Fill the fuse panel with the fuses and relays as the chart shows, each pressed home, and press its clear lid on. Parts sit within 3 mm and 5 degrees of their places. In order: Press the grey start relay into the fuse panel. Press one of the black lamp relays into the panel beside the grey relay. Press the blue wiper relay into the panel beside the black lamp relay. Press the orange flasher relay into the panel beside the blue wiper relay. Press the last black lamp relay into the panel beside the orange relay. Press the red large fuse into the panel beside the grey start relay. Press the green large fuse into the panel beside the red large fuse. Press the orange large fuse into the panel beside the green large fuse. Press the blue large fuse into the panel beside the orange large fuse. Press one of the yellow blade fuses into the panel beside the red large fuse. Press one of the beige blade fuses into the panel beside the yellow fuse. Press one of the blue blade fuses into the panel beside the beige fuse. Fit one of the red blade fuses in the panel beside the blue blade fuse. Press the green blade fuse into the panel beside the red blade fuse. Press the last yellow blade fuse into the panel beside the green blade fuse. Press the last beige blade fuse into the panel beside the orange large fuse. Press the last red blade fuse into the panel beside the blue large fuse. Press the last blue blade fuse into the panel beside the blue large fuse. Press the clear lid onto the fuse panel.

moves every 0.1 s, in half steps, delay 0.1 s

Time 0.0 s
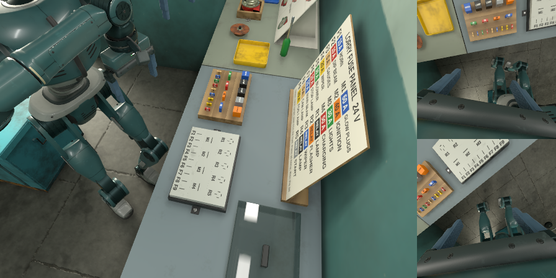C555 R453618375500600500440499420110e406573318 L478602445500600500440500420110e456561515

hold
B503498504
B511493514
B522486528
B533480541
B542475552
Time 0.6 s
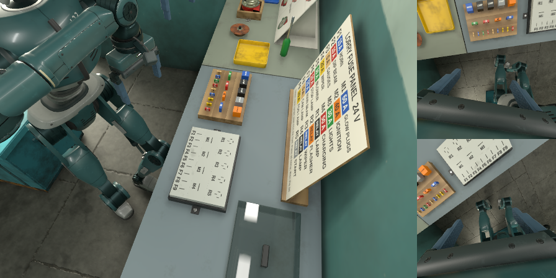C555 R458618373500600499444499417110e412573314 L479602444500600500444500417110e454561514

B548471560
B551469564
B553469566
B551471564
B547473559
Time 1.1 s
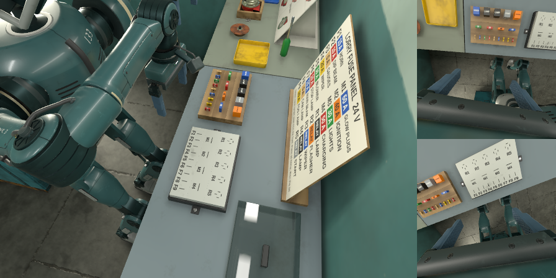C555 R480618364500600499464500407110e446573298 L484602438500600500465500407110e444561501

B540476550
B531481539
B520488526
B509495512
hold
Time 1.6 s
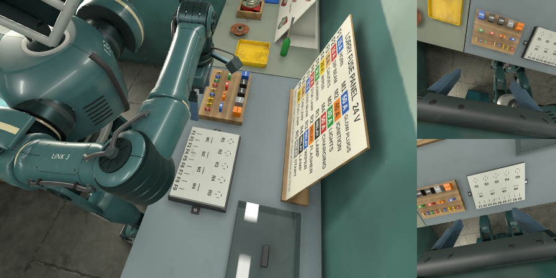C555 R495618362500600500479500402110e475573290 L489602436500600500479500402110e439561491

hold
hold
hold
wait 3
L503502503498498499500
L507506509496496499500
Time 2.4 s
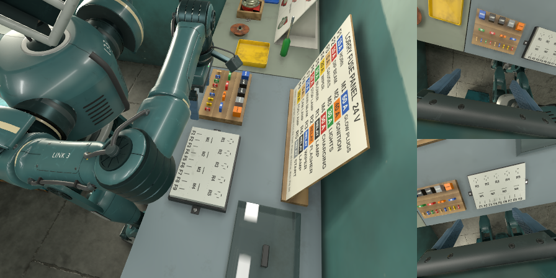C555 R495618362500600499479499402110e476573291 L489602436500600500479500402110e439561491

L513510517494492500500
L518514521490490498500
L523522525487488500500
L528532527485486499500
L534540525485486501500
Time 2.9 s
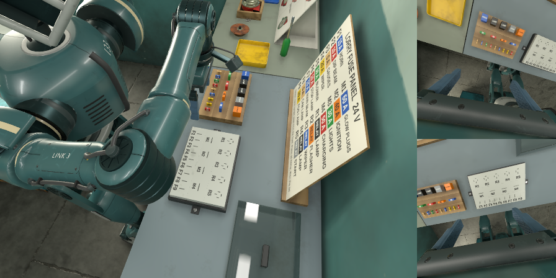C555 R495618362500600500479500402110e476573290 L492605441501600493486493401110e439570495

L538548518484488503500e526580522
L541558510483488505500e539590516
L545566499485492505500e548592509
L547568483490496505500e560584498
L548570466494500506500e570586489
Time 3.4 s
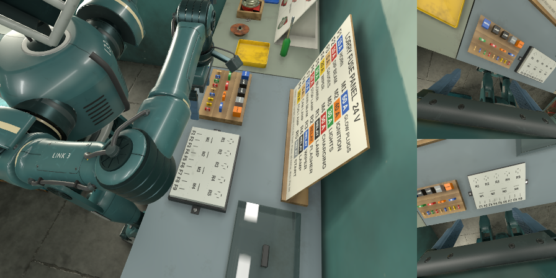C555 R495618362500600500479500402110e476573290 L503619445500597478498478403110e447591500

Re500500500 L549570454497504508500e576576477
L546566442502508505500e580564467
L547558430506510502500e586552457
L542552424510512502500e587536448
L537542426513514498500e578522448
